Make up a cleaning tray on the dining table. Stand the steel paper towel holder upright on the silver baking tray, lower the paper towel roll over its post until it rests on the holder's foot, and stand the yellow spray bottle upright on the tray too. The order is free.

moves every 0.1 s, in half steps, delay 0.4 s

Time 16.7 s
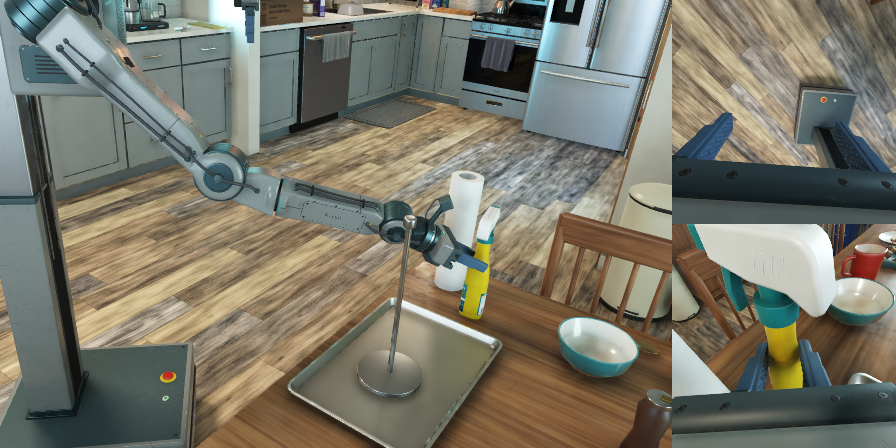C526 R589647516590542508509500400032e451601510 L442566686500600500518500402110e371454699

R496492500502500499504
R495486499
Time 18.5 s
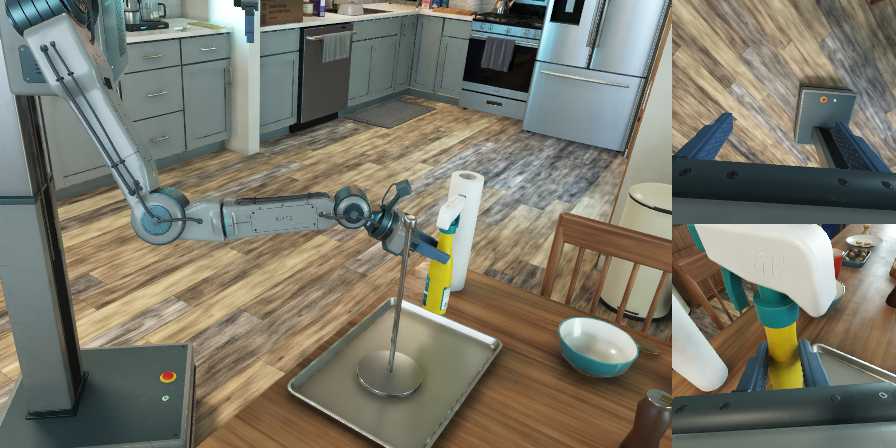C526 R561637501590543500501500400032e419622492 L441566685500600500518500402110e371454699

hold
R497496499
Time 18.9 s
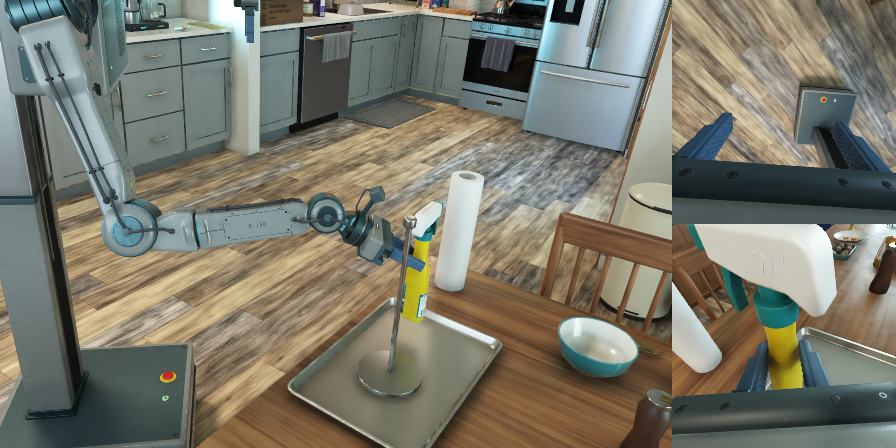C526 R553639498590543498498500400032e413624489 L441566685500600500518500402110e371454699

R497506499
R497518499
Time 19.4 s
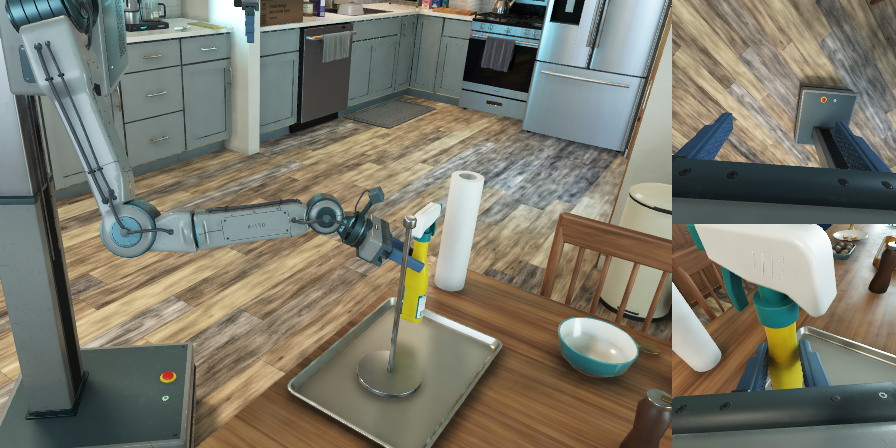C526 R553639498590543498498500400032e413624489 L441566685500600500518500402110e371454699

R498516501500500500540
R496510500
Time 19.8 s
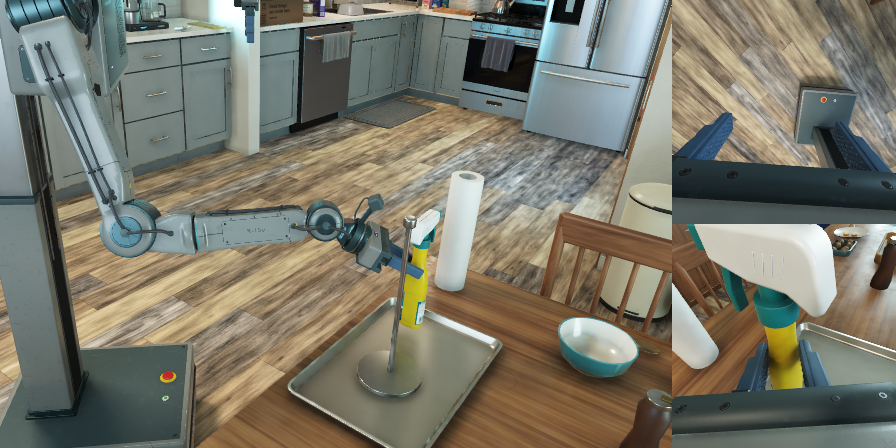C526 R553644498590543498498500400032e413624490 L442566685500600500518500402110e371454699

hold
hold
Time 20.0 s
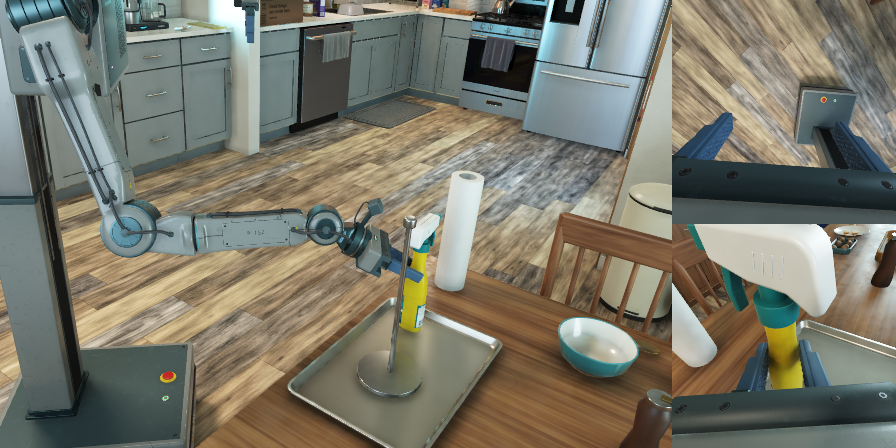C526 R553646498590543498498500400032e413625491 L441566685500600500518500402110e371454699

R497498499500500500528
R484492500
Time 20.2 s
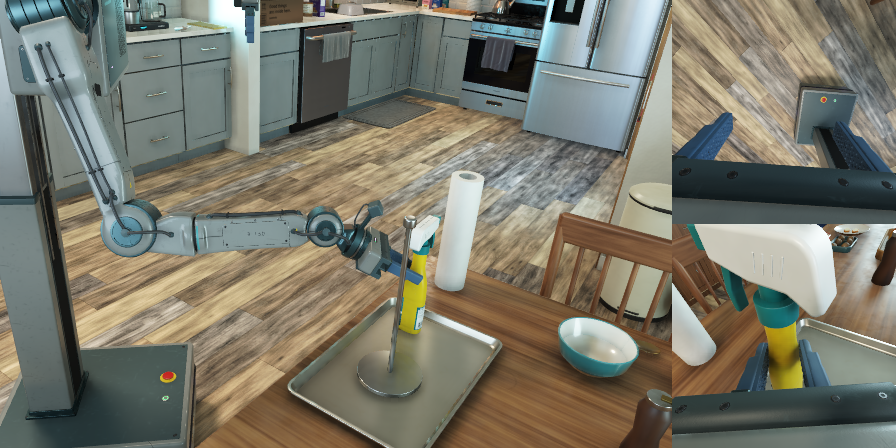C526 R553646498590543498498500400059e413625491 L441566686500600500518500402110e371454699

R463482501
R442472500
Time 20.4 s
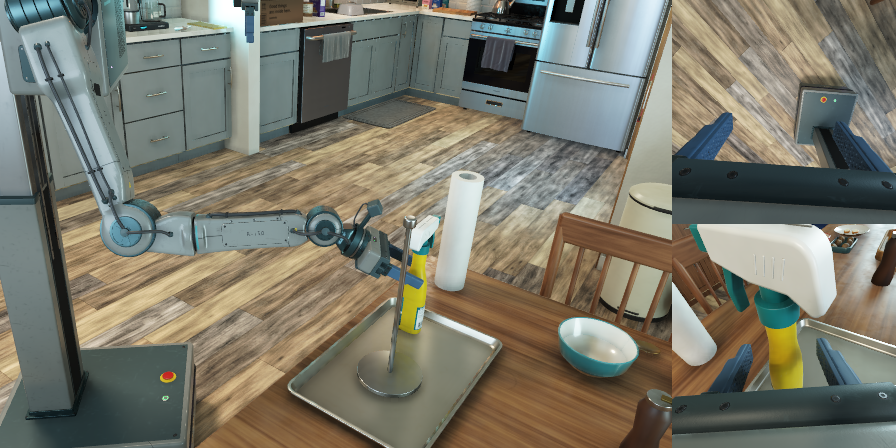C526 R553646498590543498498500400072e413625491 L441566686500600500518500402110e371454699

R428464503
R429464514501500497500
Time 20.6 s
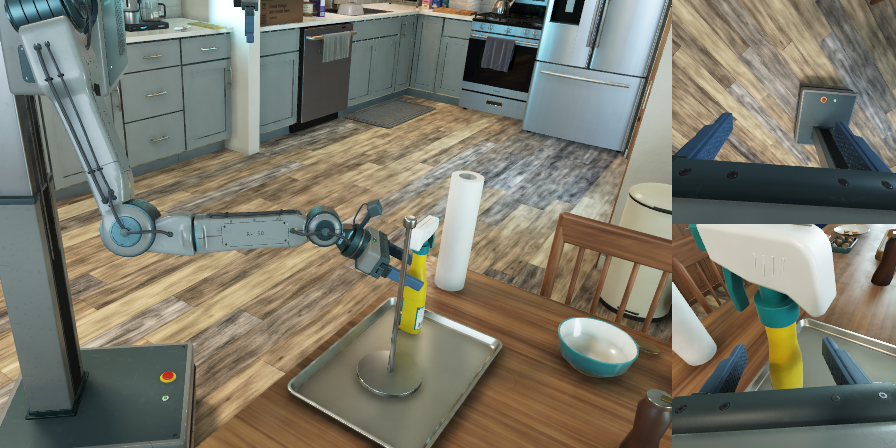C526 R553646498590543498498500400100e412625491 L441566686500600500518500402110e371454699

R438470532
R453482565500500496500
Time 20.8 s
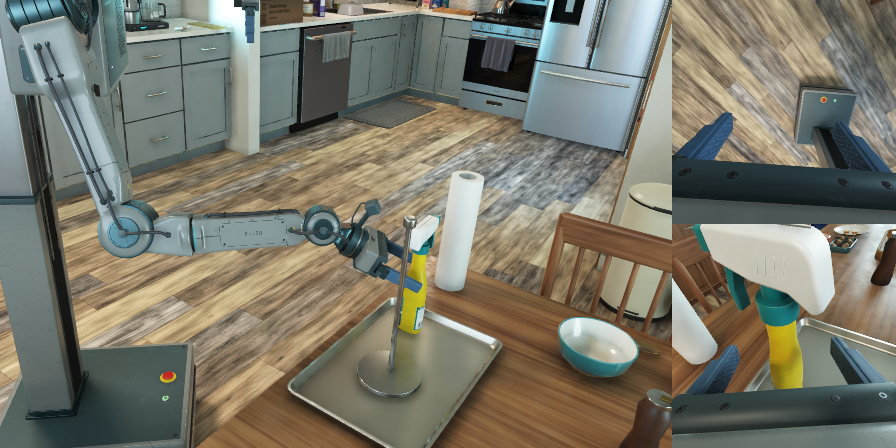C526 R550645498590543498498500400100e408626489 L442566686500600500518500402110e371454699

R470488599500500493510
R497484625499498491500
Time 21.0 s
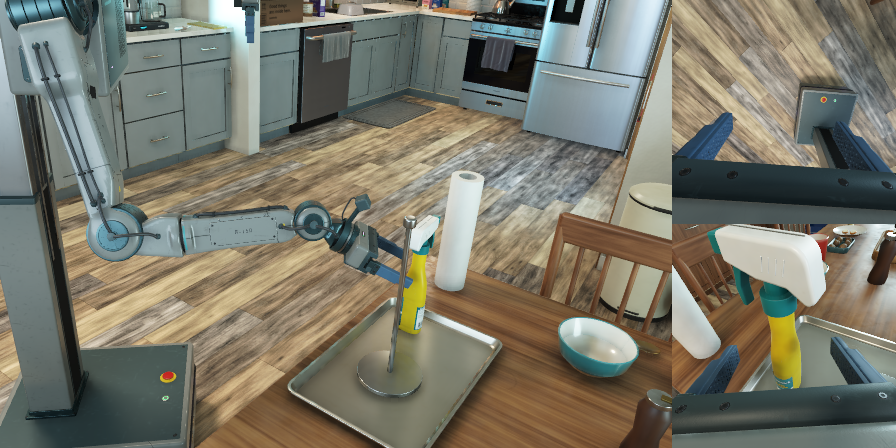C526 R544642499590543498498500400100e403627487 L441566686500600500518500402110e371454699

R523474640500496488500
R550462643500492488500
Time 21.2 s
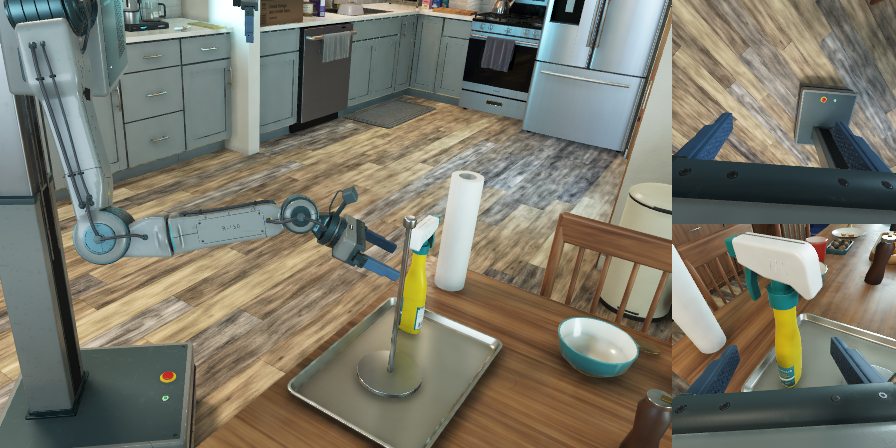C526 R539639502591542498498500400100e399628488 L441566685500600500518500402110e371454699

R567456637501490490500
R575452623500490493500
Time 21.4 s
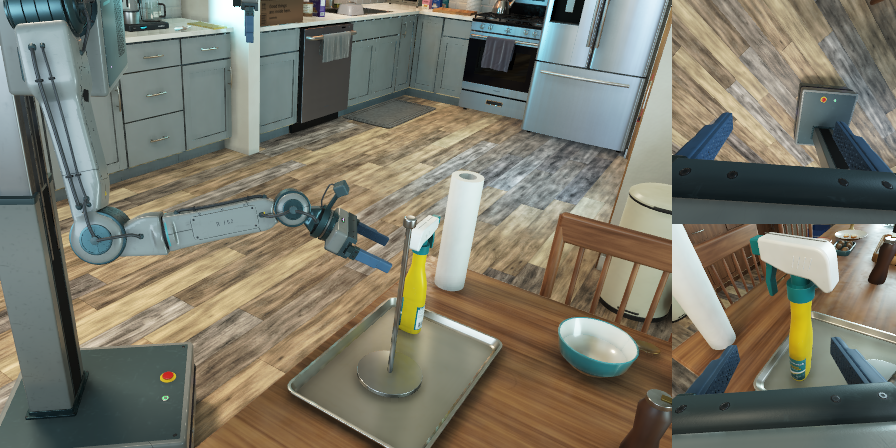C526 R536639510592540498498500400100e398631497 L441566685500600500518500402110e372454698

R575454607500490493500
R560462581
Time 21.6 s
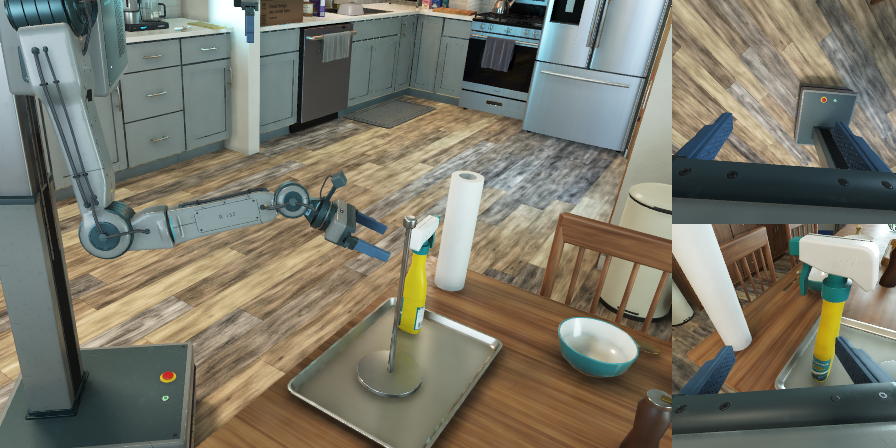C526 R539637522593537499499500400110e401632509 L441566686500600500518500402110e372454698

R543472556500494496500
R522482529
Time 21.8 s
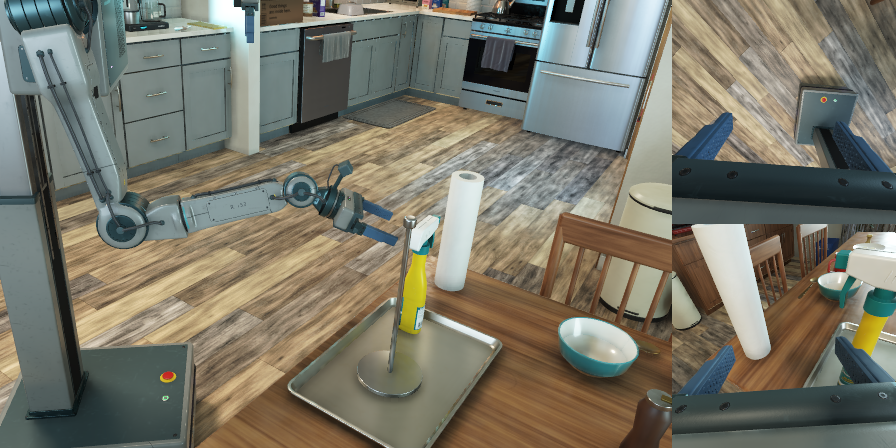C526 R545633533594535502502500400110e407630518 L441566686500600500518500402110e372454698

hold
R501494502
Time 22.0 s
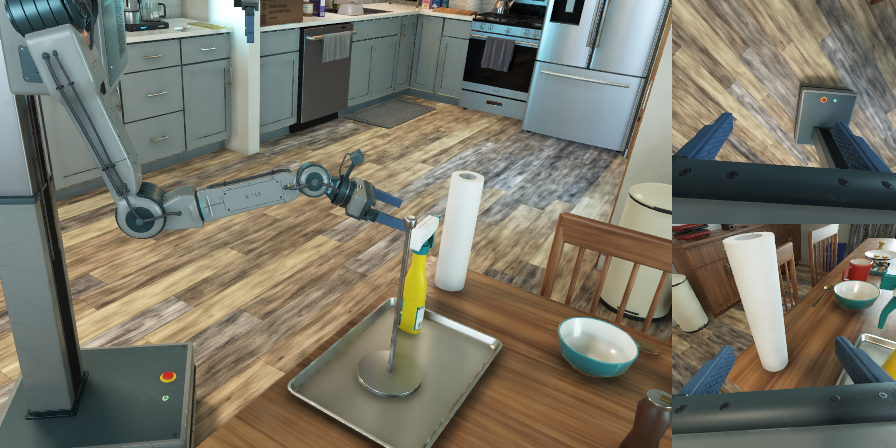C526 R551630542594533504504500400110e412628525 L441566686500600500518500402110e371454699

hold
hold
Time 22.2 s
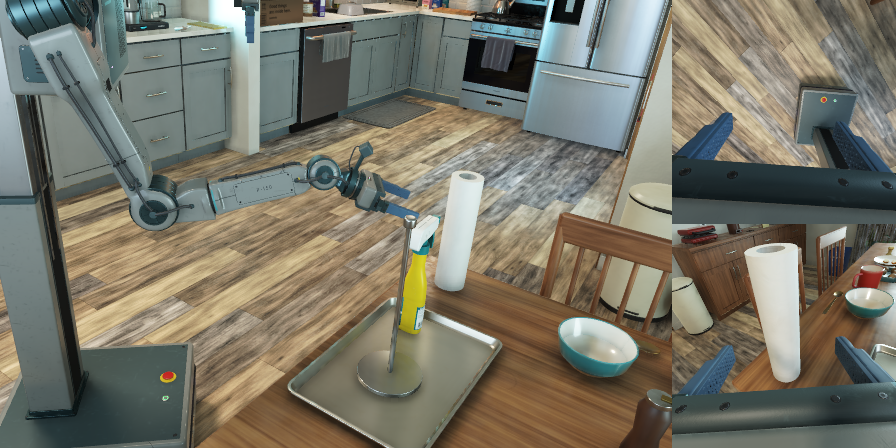C526 R554628547595532505506500400110e415627527 L441566686500600500518500402110e371454699

hold
hold
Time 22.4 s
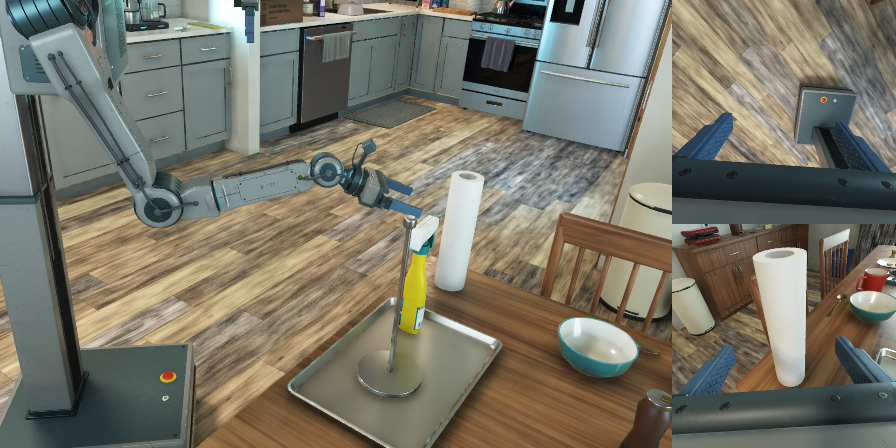C526 R555627548595532506506500400110e415626528 L441566686500600500518500402110e371454699

hold
R500498496
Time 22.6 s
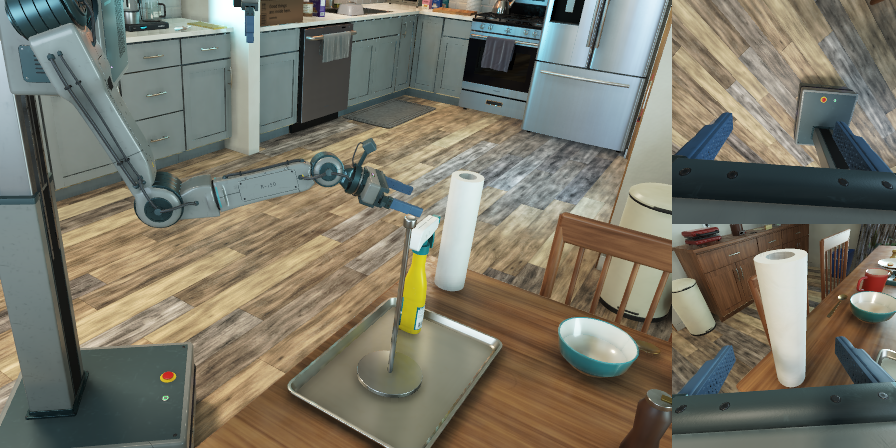C526 R555627548595532506506500400110e415626528 L441566686500600500518500402110e371454699

hold
hold
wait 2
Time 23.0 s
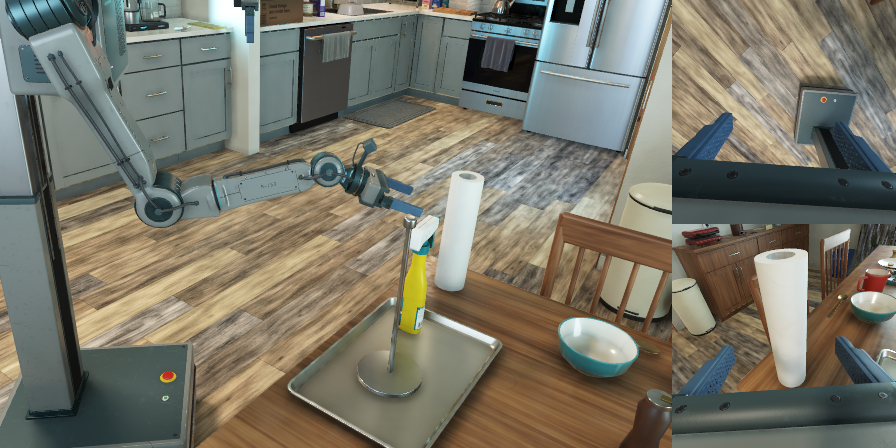C526 R555627548595532506506500400110e415626528 L441566686500600500518500402110e371454699

R517504497
R538510498
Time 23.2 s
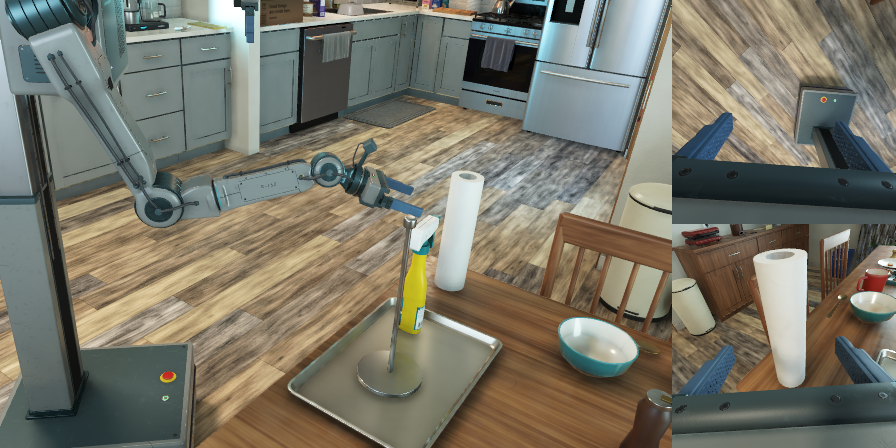C526 R555627547595532506506500400110e415626528 L441566686500600500518500402110e371454699

R572520499
R595530499
R607532499
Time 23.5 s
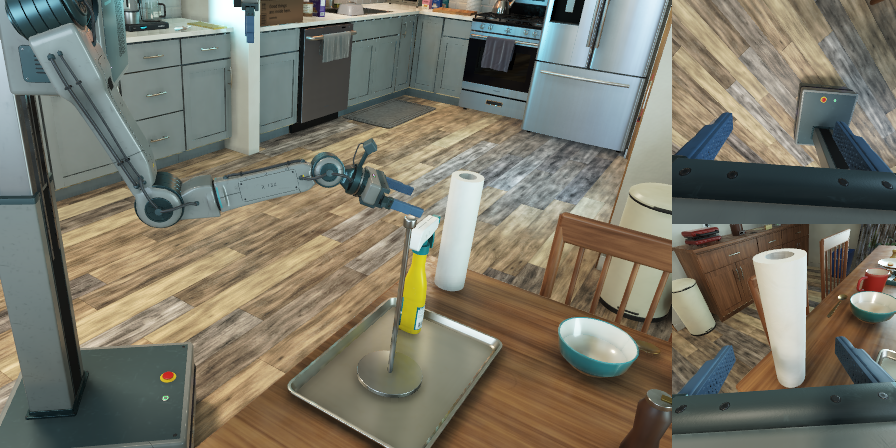C526 R556628547595532506506500400110e416626528 L441566686500600500518500402110e371454699

R607532499500500500484
R589526501
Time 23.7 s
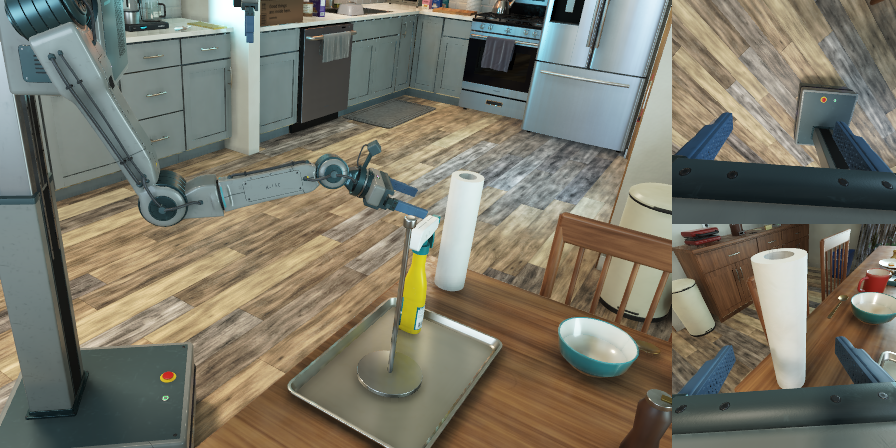C526 R561629547595532506506500400110e420624528 L441566686500600500518500402110e371454699

R570520500
R549514501
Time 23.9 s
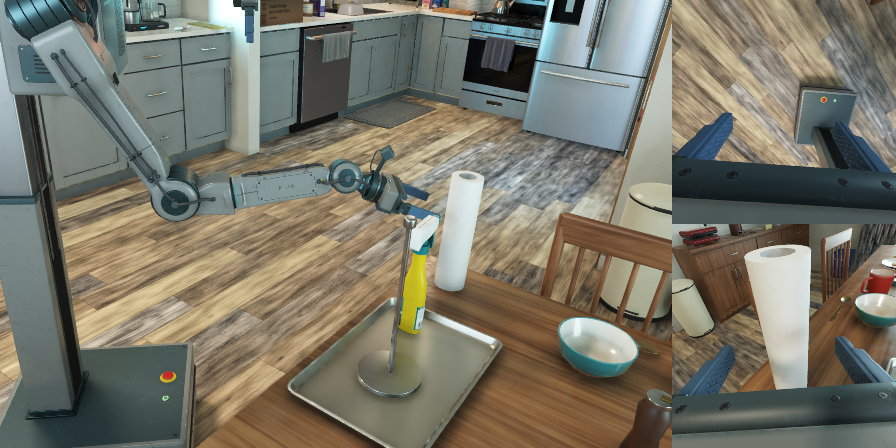C526 R570632548595532506506500400110e429620528 L441566686500600500518500402110e371454699

R535510500
hold
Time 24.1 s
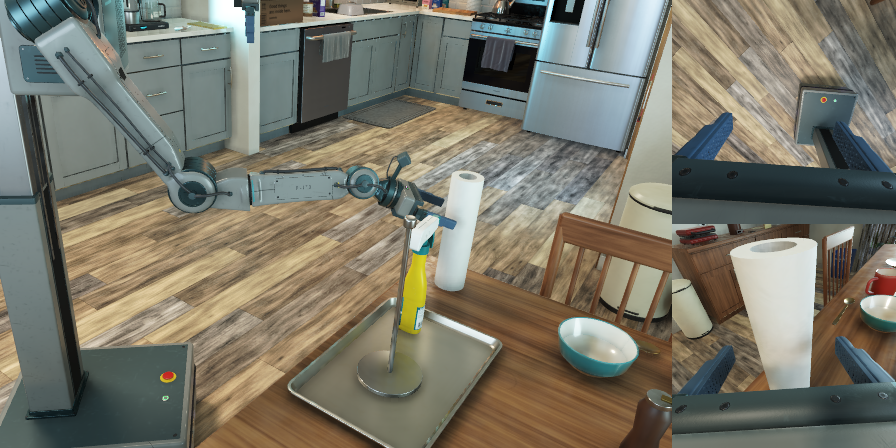C526 R579635548595531506506500400110e437614528 L442566686500600500518500402110e371454699

hold
R502498499
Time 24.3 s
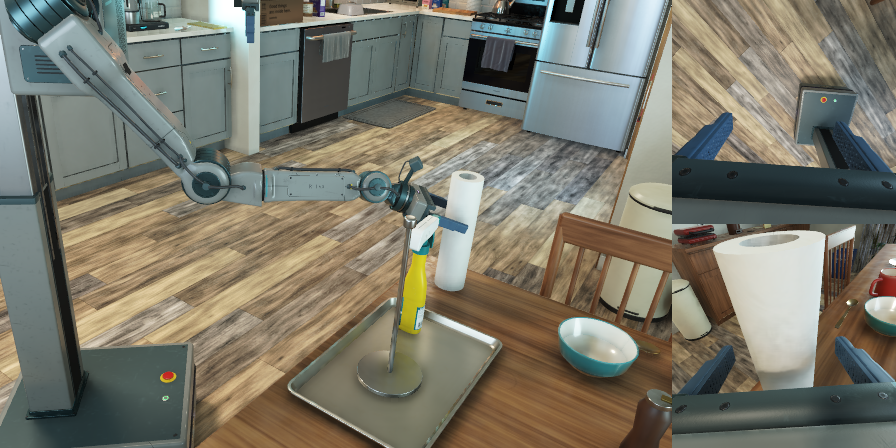C526 R584636548595531506506500400094e442609529 L441566686500600500518500402110e371454699

R499496498500500500463
hold
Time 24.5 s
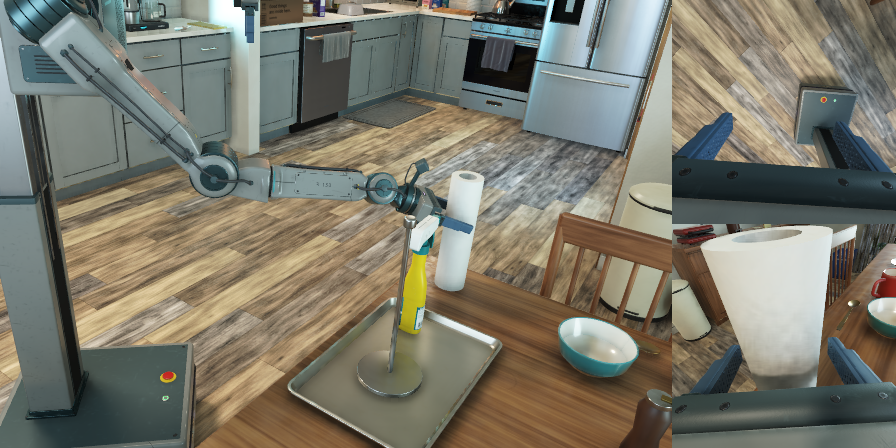C526 R586638548595532506506500400094e445607529 L441566686500600500518500402110e371454699

hold
hold
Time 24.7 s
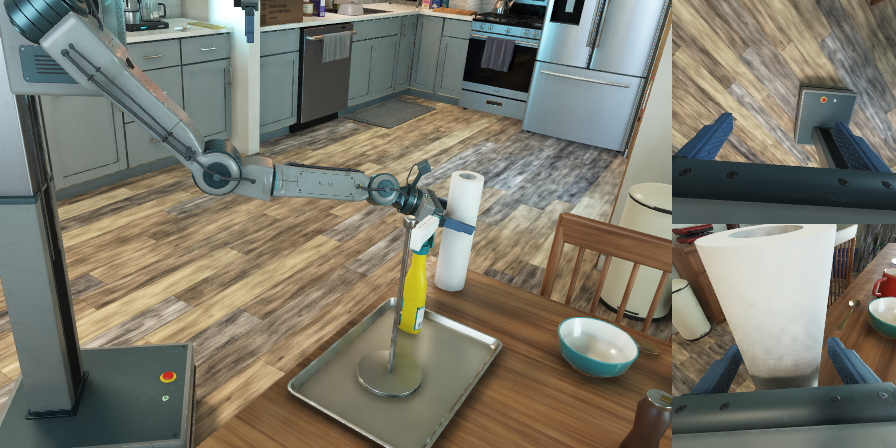C526 R586638548595532506506500400094e445606529 L441566686500600500518500402110e371454699

R496494498
R496484498
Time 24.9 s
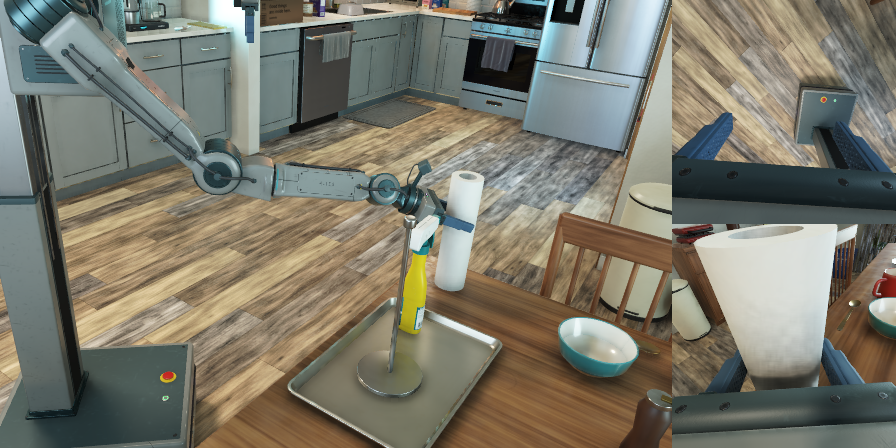C526 R586637548595532506506500400067e446606529 L441566686500600500518500402110e371454699

R496468498
R499450498
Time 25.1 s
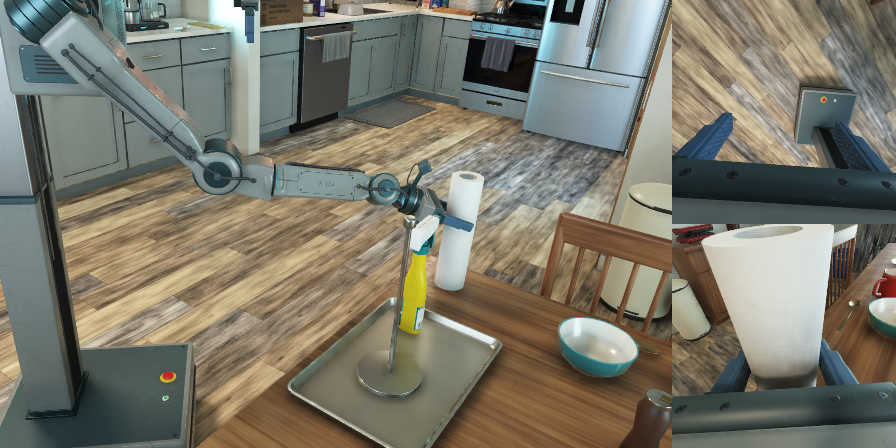C526 R586637548595532506506500400062e446606529 L441566686500600500518500402110e371454699

R498438497500498500494
R500426484
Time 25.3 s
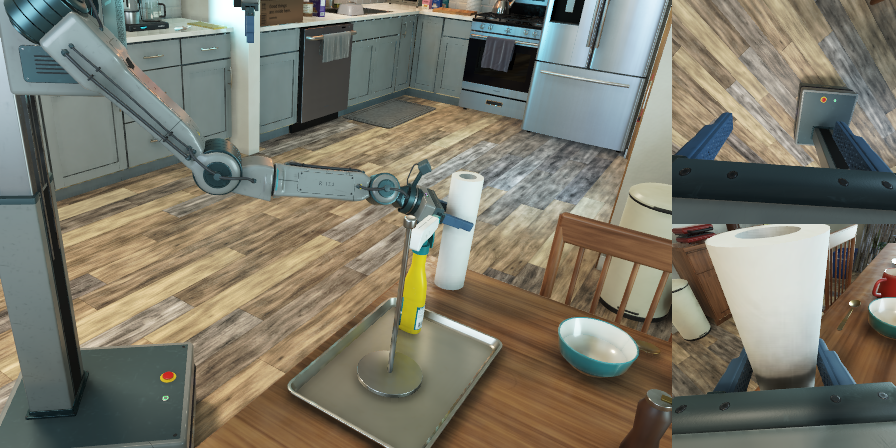C526 R586637548595532506506500400061e445606529 L441566686500600500518500402110e371454699

R500416469500500500500
R501402451
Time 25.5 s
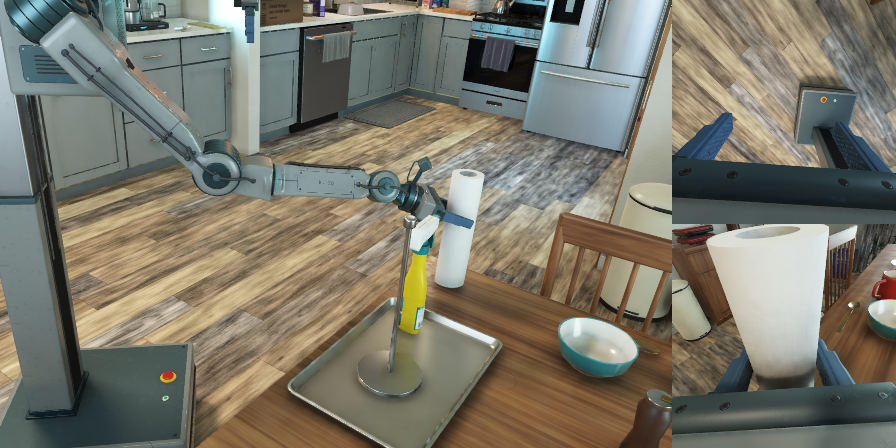C526 R586634548595532506506500400061e445607529 L441566686500600500518500402110e371454699

R504390437502502499500
R503384426
